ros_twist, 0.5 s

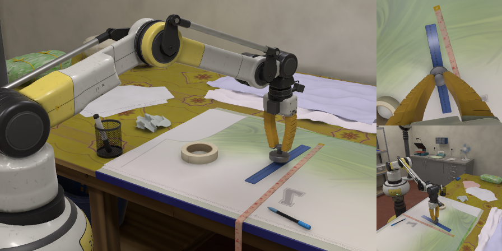R 719 401 54, 5 4 -100, 66 -75 0, 21. Camera 213 -1217 813, 13 92 -38, 99 -15 -2

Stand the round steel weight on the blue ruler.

twist: {linear: {x: 0.002, y: 0.002, z: -0.014}, angular: {x: 0.00, y: 0.00, z: 0.00}}
gripper: {position: 0.012}
